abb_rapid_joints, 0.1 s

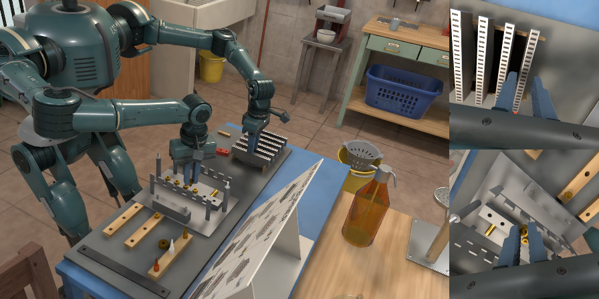R joints 94 24 -100 86 -86 82 -80, 498 -83 129, 0 -1 -100, -62 -79 1, 13. L joints 84 37 -93 78 -93 83 -139, 545 220 87, 0 0 -100, 0 -100 0, 22. Torso joints 387. Base. Camera 901 -760 759, -35 75 -56, 87 48 10
T_ROB_R: MoveAbsJ [94.0,23.6,-100.1,86.2,-85.8,82.1,-80.1], vmax, fine, tool0;
T_ROB_R: g_MoveTo 12.5;
T_ROB_L: MoveAbsJ [84.2,37.1,-92.9,78.0,-93.4,82.8,-138.8], vmax, fine, tool0;
T_ROB_L: g_MoveTo 22.5;
Set_torso [386.8];
Set_base [0.0,0.0,0.0];

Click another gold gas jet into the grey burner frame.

T_ROB_R: MoveAbsJ [91.8,16.8,-100.0,79.0,-86.9,81.0,-87.1], vmax, fine, tool0;
T_ROB_R: g_MoveTo 0.0;
Set_base [-0.1,0.0,0.0];
